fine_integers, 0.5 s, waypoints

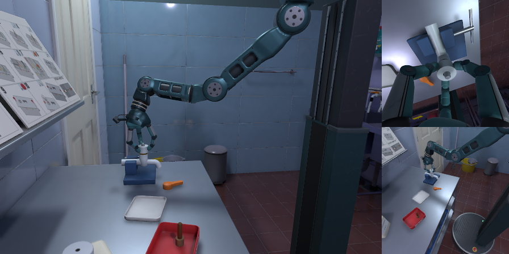R 601 -70 124, -12 -12 -99, -67 -73 16, 33, tips 0 -23 151, 23 13 151, -21 12 151. Base. Camera 438 944 458, -3 -97 -24, -100 2 1
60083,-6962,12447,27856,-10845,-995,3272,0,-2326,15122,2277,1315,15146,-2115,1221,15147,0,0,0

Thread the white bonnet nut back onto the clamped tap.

60181,-7193,12420,22057,-20533,-1757,1802,0,231,13768,-972,-685,12946,1129,-376,13048,5,0,-7
